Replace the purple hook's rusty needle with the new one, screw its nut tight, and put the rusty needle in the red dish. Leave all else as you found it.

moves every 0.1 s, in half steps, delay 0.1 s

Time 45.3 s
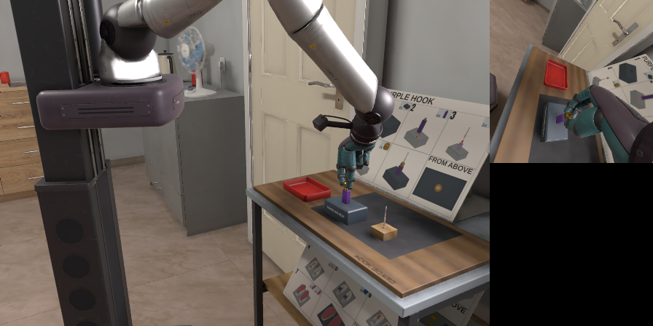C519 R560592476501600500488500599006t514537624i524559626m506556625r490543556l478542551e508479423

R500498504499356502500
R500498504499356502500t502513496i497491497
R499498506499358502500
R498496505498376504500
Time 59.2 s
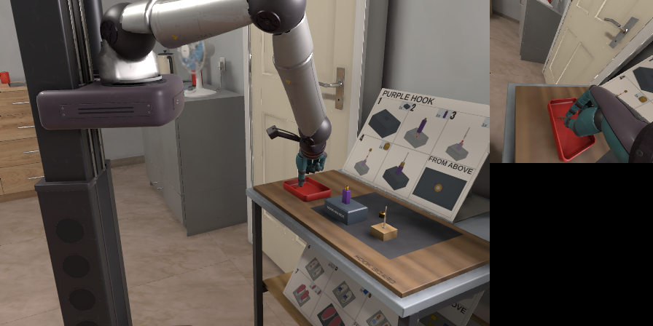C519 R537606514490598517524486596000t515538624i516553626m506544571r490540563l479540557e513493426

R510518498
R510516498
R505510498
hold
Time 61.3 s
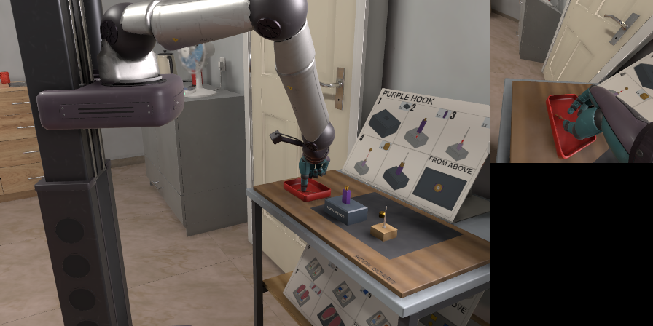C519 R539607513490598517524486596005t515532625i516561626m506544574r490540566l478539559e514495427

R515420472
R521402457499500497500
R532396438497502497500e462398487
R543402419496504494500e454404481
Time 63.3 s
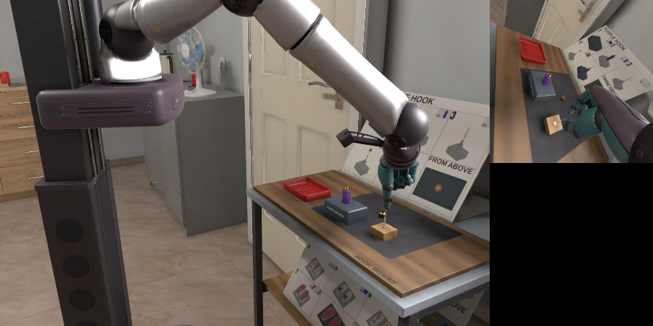C519 R575592450504600508530491595005t515532625i516561626m506544574r490540566l478539559e502485413

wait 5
R499496502
hold
hold
hold
R497508501
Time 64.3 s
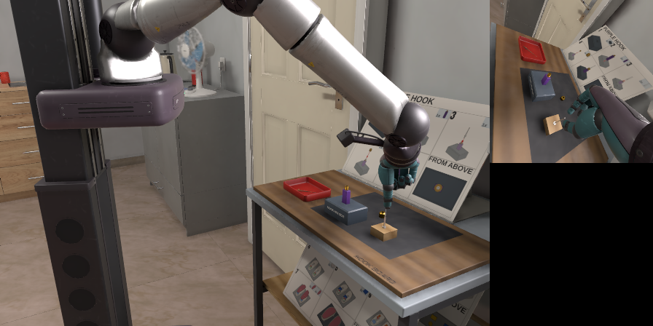C519 R575592450504600508530491595005t515532625i516561626m506544574r490540566l478539559e502485413

R497520501
R497536503
R497546503
R497546503
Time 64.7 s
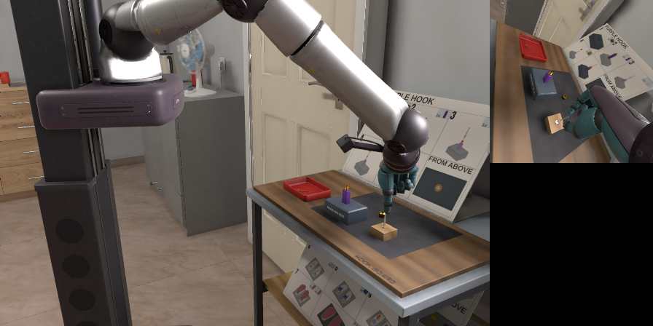C519 R575597450504600508530491595005t515532625i516561626m506544574r490540566l478539559e503489413

R497536501498500499500
R497522501
hold
hold
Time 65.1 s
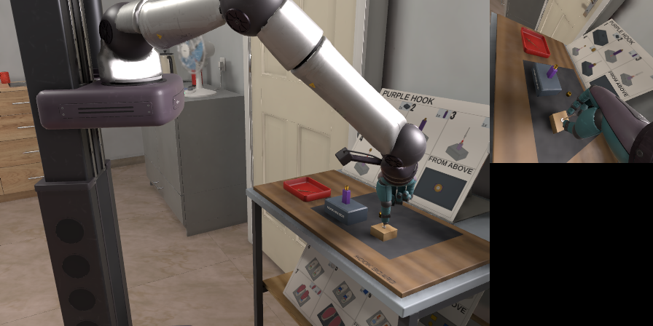C519 R575602450504600508530491595005t515532625i516561626m506544574r490540566l478539559e503493413

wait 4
R498498499t500505500i501495500
R499498497
Rt500505500i500494500
Rt500505500i500495500
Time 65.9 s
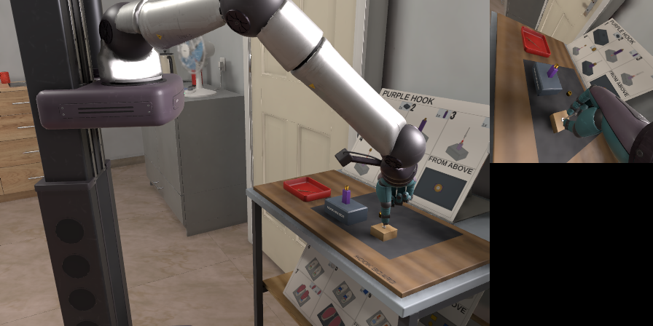C519 R575602450504600508530491595000t515536625i516557626m506544574r490540566l478539559e503493413

Rt500505500i501494500
Rt500505500
Rt500503498m500500499r500500499l501500499
Ri500496498m500500498r500500498l501500498
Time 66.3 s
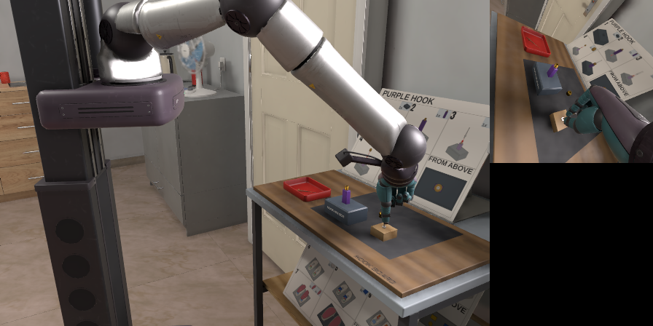C519 R575602450504600508530491595000t515539625i517554626m506544574r490540566l478539559e503493413

Rm500500497
Rt501503499r500500498
hold
hold
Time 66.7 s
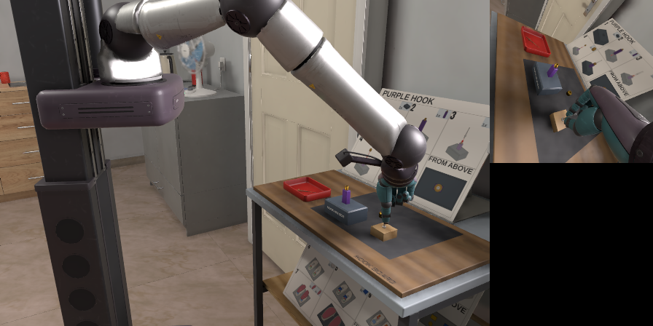C519 R575602450504600508530491595000t515538624i516553625m506544571r490540564l479539557e503493413

R497490501
R497482501
R499470502
R499460502
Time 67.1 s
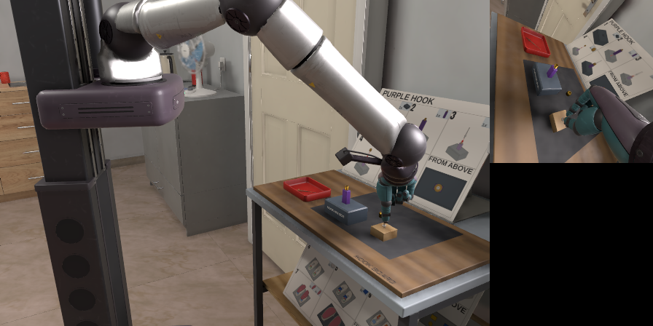C519 R575600450505600508530491595000t515539624i516553625m506544571r490540563l479539557e503491413

R498444504
R496428505
R488416517
R479412532
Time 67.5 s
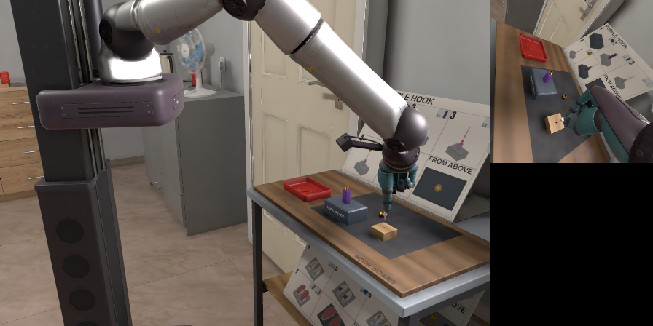C519 R575591450505600508530491595000t515539624i516553625m506544571r490540563l479539557e501482413

R465426554
R455446572
R448470586
R446488592
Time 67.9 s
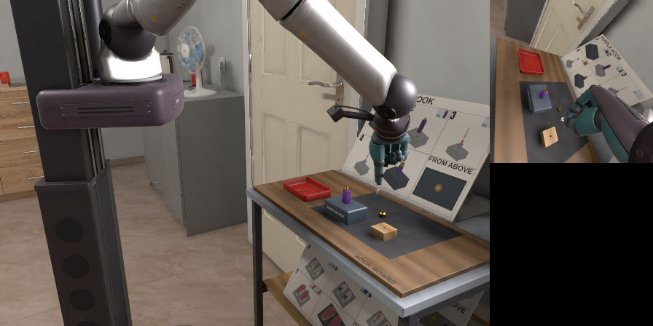C519 R571580457505600507530491595000t515539624i516553625m506544571r490540563l479539557e498473414

R449498584
R455502572e503480517
R465500552502500501500
R477500536
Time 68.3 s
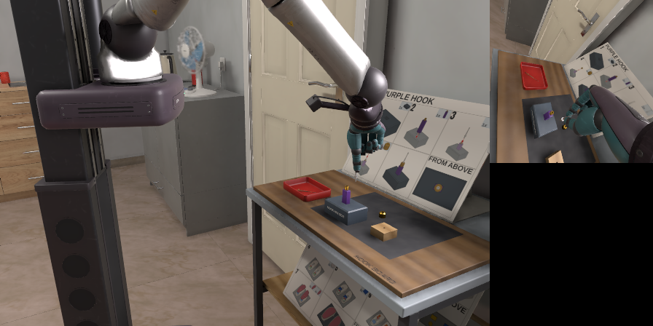C519 R562579473505600508530491595000t515539624i516553625m506544571r490540563l479539557e497467417

R487500518
hold
R497500503
hold
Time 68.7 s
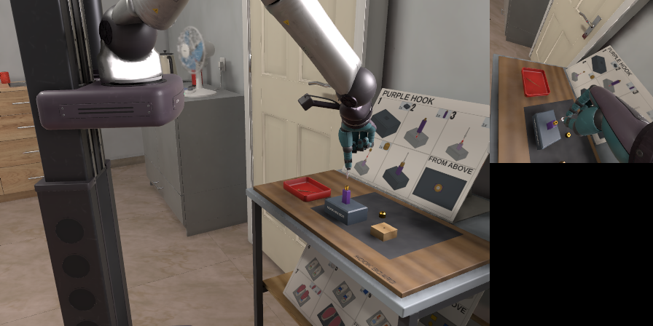C519 R560579476504600508530491595000t515539624i516553625m506544571r490540563l479539557e498467417

R497498501
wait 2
R498502499
R498506499
R498510499
R500512500
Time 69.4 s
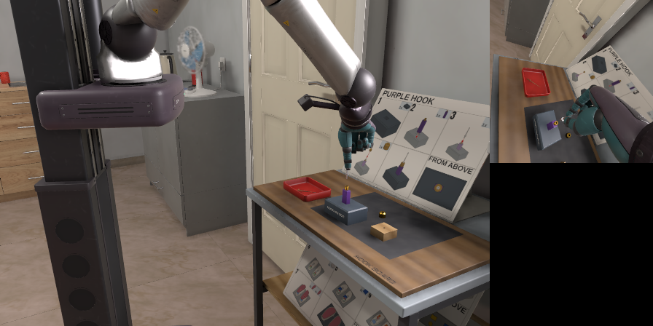C519 R560580476504600508530491595000t515539624i516553625m506544571r490540563l479539557e498467417

R500512500
R500510500
R497508501
R497508501
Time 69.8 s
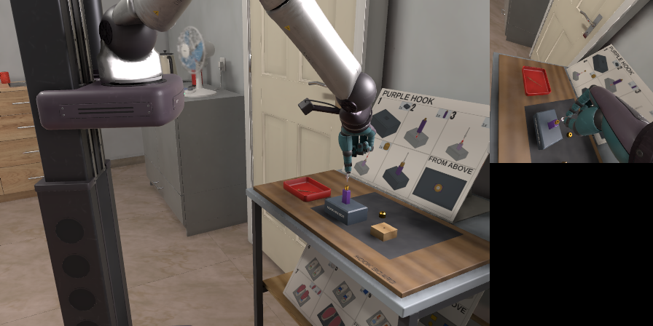C519 R560582476504600508530491595000t515539624i516553625m506544571r490540563l479539557e498469417

R497506501
R498504499
R498504499
R498504499i500498499m500500499r500501499l500501499
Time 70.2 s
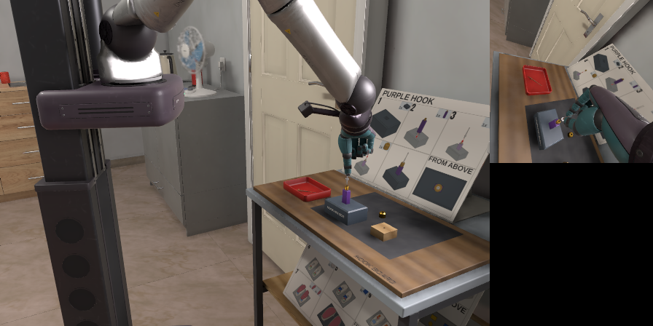C519 R560583476504600508530491595000t515539624i516553625m506544571r490540563l479539557e499470417

R498504499
R497504501
hold
hold
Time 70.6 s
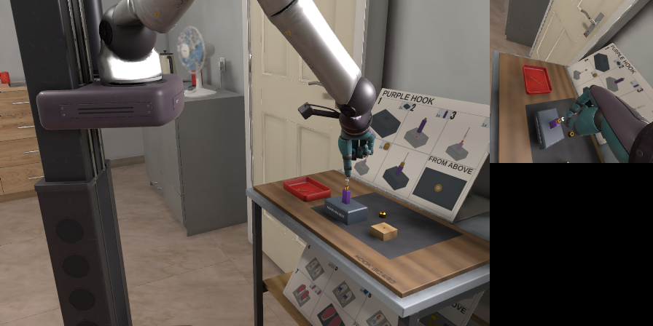C519 R560584476504600508530491595000t515539624i516554625m506544570r490541562l479540556e499471416

hold
hold
hold
hold
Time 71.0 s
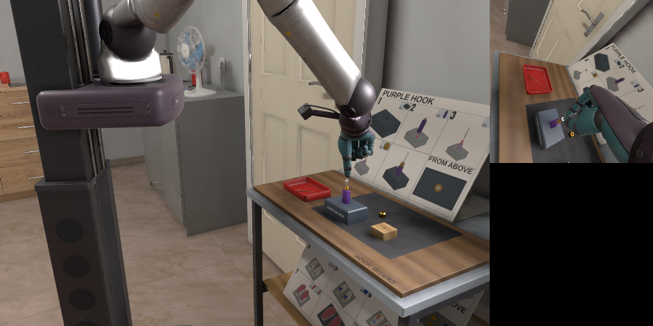C519 R560584476504600508530491595000t515539624i516554625m506544570r490541562l479540556e499471416

hold
R498500499
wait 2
R499502502
hold
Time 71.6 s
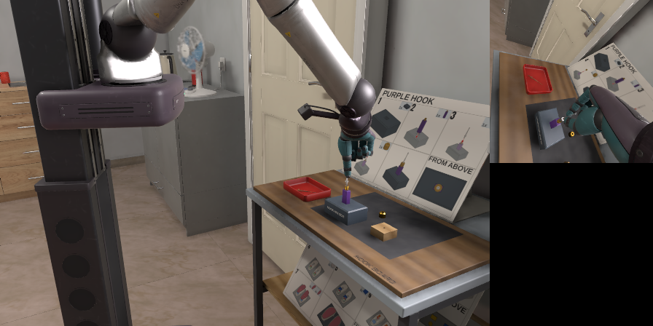C519 R560584476504600508530491595000t515539624i516554625m506544570r490541562l479540556e499471416

R499500502
hold
R498498499
hold
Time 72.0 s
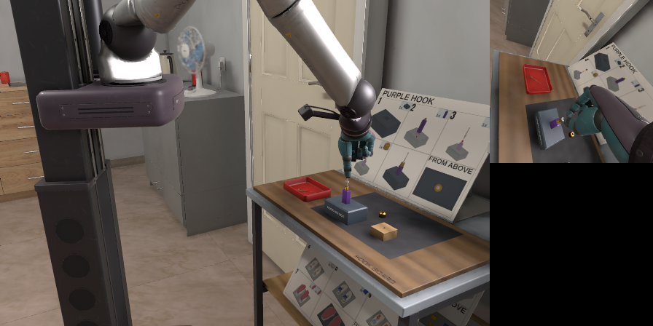C519 R560585476504600508530491595000t515539624i516554625m506544570r490541562l479540556e499471416

hold
hold
R497490501
R497480501
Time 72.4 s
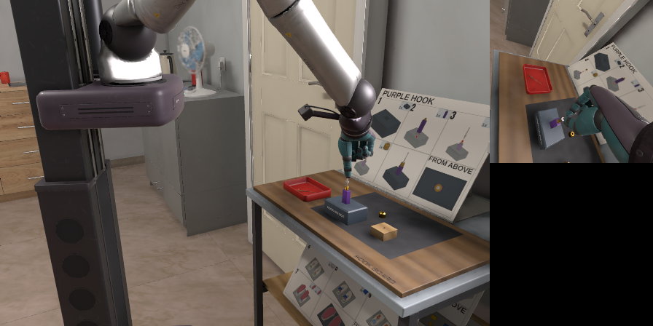C519 R560585476504600508530491595000t515539624i516554625m506544570r490541562l479540556e499471416

R497472501
R497470501498500499500
hold
hold
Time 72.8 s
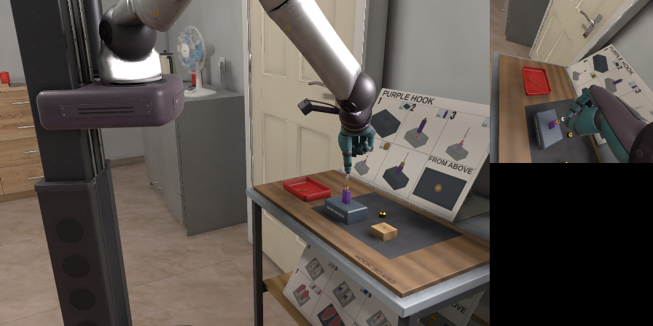C519 R560581476504600508530491595000t515539624i516554625m506544570r490541562l479540556e498468417

hold
R498496499
hold
hold
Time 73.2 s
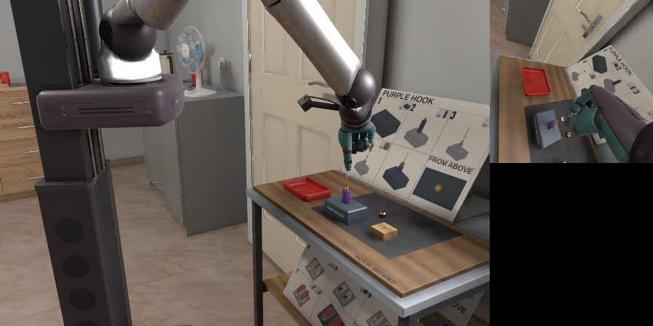C519 R560580476504600507530492595000t515539624i516554625m506544570r490541562l479540556e498467417

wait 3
R499504502
R500508500
R500512500
R500512500
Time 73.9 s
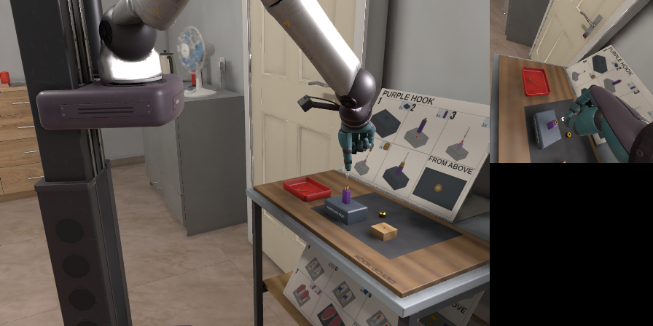C519 R560581476504600507530492595000t515539624i516554625m506544570r490541562l479540556e498468417

R500512500
R499510502
R497510501
R497508501
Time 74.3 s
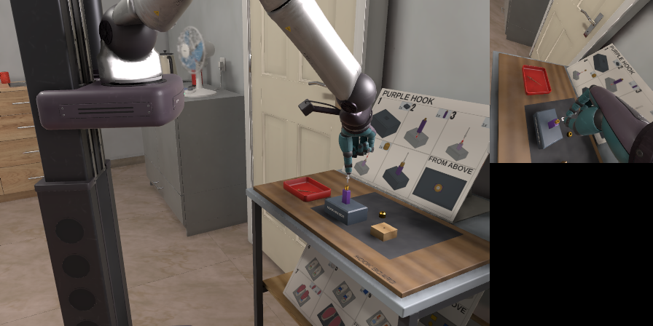C519 R560582476504600507530492595000t515539624i516554625m506544570r490541562l479540556e499469417

R498506499
R498504499
R498504499
R497504501
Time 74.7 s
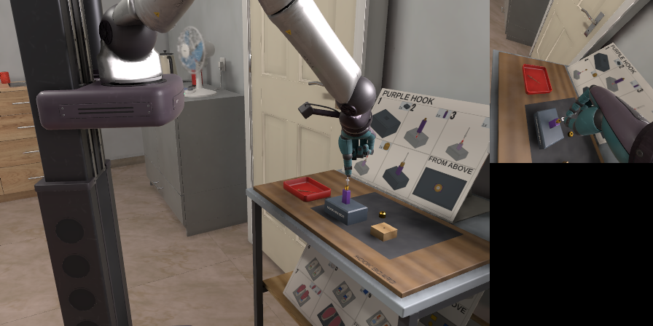C519 R560584476504600507530492595000t515539624i516554625m506544570r490541562l479540556e499470417

R497504501
R497504501
hold
hold
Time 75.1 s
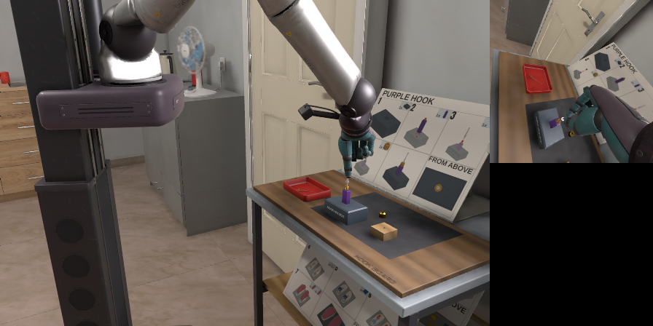C519 R560585476504600507530492595000t515539624i516554625m506544570r490541562l479540556e499471417

hold
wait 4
R498502499
R498504499
R498508499
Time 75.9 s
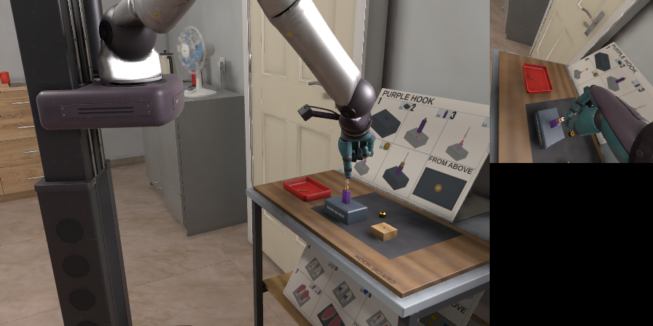C519 R560585476504600507530492595000t515539624i516554625m506544570r490541562l479540556e499471416

R500508500
R499508502
R499508502
R497506501
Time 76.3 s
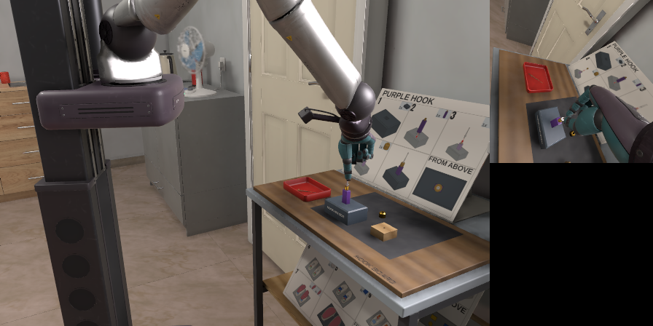C519 R560586476504600507530492595000t515539624i516554625m506544570r490541562l479540556e500473416

R498504499
hold
hold
hold
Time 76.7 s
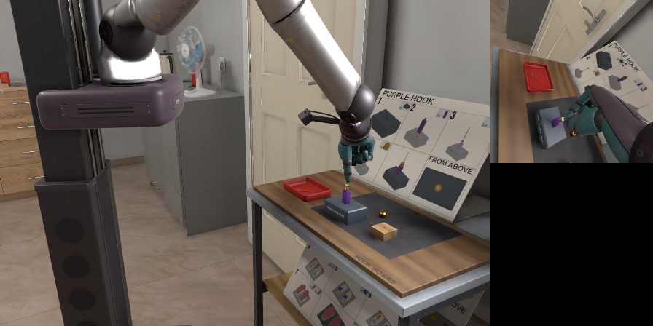C519 R560587476504600507530492595000t515539624i516554625m506544570r490541562l479540556e500473416

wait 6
R497502501
hold
hold
R498500499
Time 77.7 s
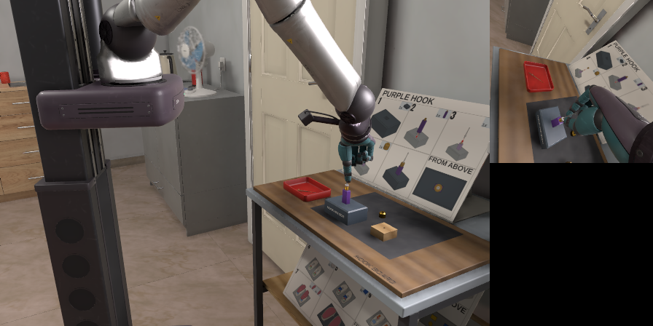C519 R560588476504600507530492595000t515539624i516554625m506544570r490541562l479540556e500474416

hold
hold
Rt500501500i500499500
Rt500499500i500499500
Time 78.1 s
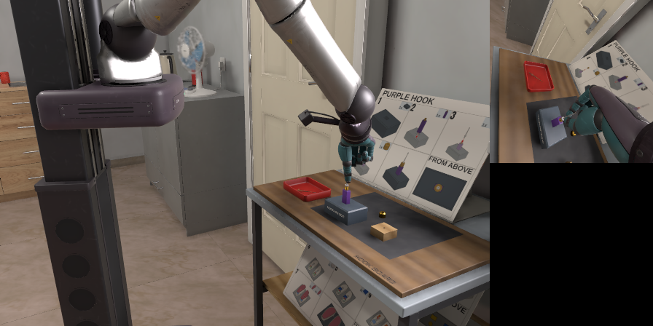C519 R560588476504600507530492595000t515539624i516554625m506544570r490541562l479540556e500474416

Rt500498500i500502500
Rt500496500i499504500
Rt500490500i499511500m500500501r500500501l500500501
R497498501t500488500i499513500m500500502r500500502
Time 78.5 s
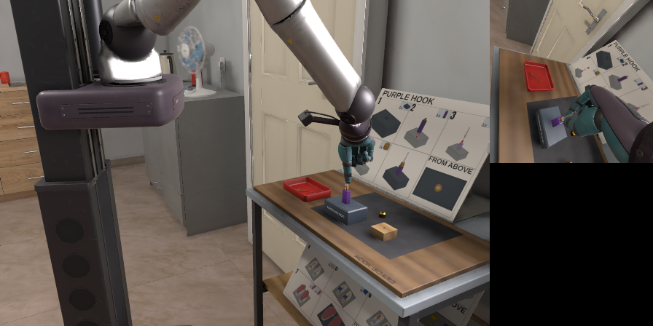C519 R560588476504600507530492595000t515537624i516556625m506544570r490541562l479540556e500474416

Rt500490500m500500502l500500502
Rm500500502r500500502
Ri500502500m500500502
Rr500499501l500499501
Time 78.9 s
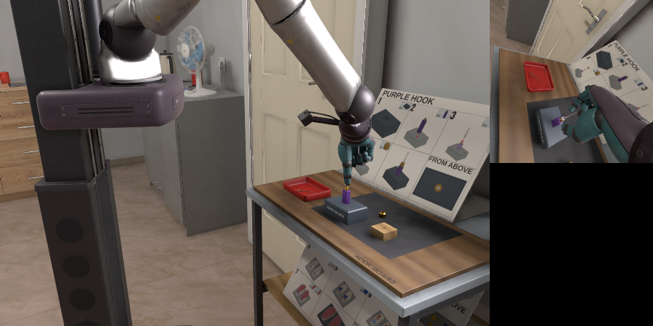C519 R560588476504600507530492595017t515525624i515569625m506544574r490541565l479540559e500474416

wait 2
R498494499
R498486499
R497472501
R499454502
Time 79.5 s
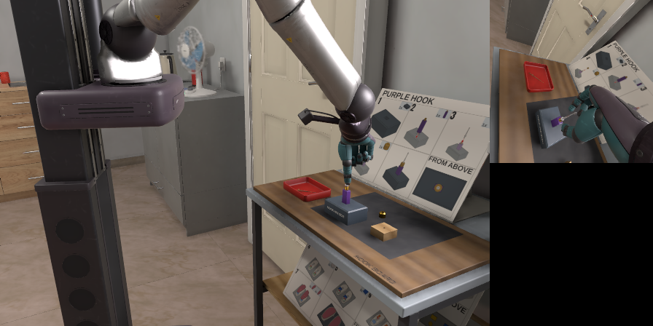C519 R560586476504600507530492595017t515524624i515569625m506544574r490540566l478539559e500472416

R506442501
R518438499
R525448498
R525462498
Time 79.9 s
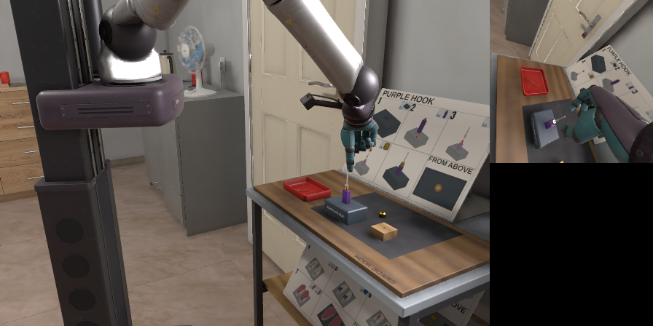C519 R562578476504600507530492595017t515524624i515569625m506544574r490540566l478539559e498467418

R518478499
hold
hold
hold
